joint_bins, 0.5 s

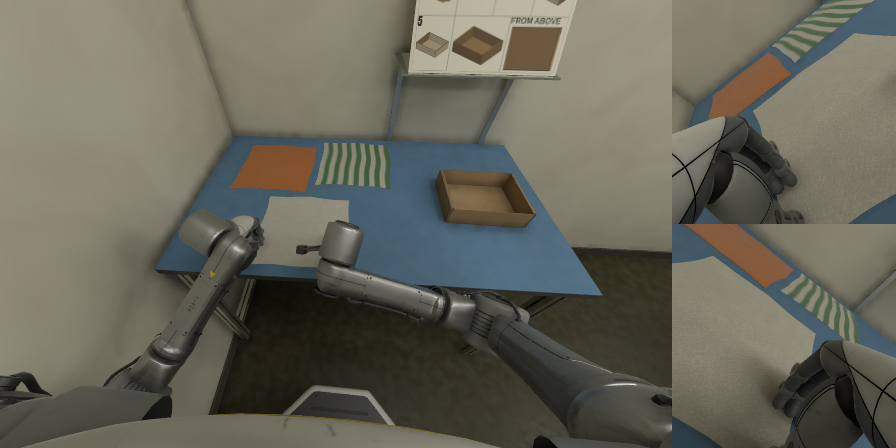R joints 36 15 -66 112 3 -101 77, 522 36 816, 0 0 -100, 100 0 0, 37, tips 13 17 135, 24 70 135, 7 70 135, -11 66 131. L joints 4 23 -16 127 9 -88 28, 522 276 817, 0 0 -100, -100 0 0, 25, tips 15 -29 135, 25 -69 136, 6 -70 136, -11 -68 131. Torso joints 721. Base. Head 5 50. Camera 130 8 1416, 64 6 -77, 9 -100 0

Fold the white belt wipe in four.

129 128 130 125 129 130 127 36 128 128 128 128 123 128 128 123 128 128 122 128 131 128 128 124 129 129 128 0 129 122 127 128 128 127 128 134 128 128 134 128 128 128 128 128 128 128
